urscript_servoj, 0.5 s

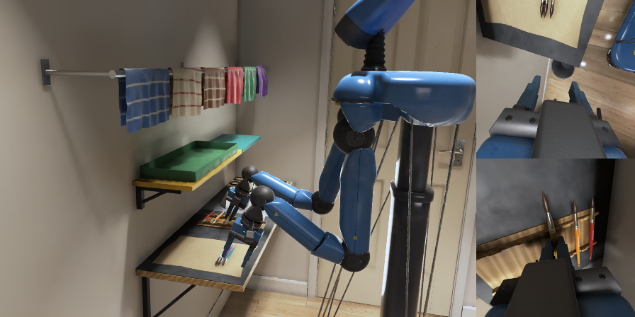R joints 7 9 103 2 -88 -94, 572 -267 807, 41 -1 -91, 91 -4 41, 11. L joints 3 -10 136 1 -104 -93, 417 229 863, 37 0 -93, -93 0 -37, 59. Torso joints 613. Base. Camera 106 1441 1468, 24 -95 -22, -97 -25 2
servoj([0.1185, 0.1638, 1.7965, 0.0342, -1.5427, -1.6435]) # right
rq_move(225) # right
servoj([0.0531, -0.1694, 2.3704, 0.0182, -1.8179, -1.6161]) # left
rq_move(95) # left
set_torso([0.613])
set_base([0.000, 0.000, 0.0000])

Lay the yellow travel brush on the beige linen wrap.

servoj([-0.0968, 0.0015, 1.9804, -0.0541, -1.4699, -1.4600]) # right
rq_move(235) # right
set_base([0.000, 0.000, 0.0001])
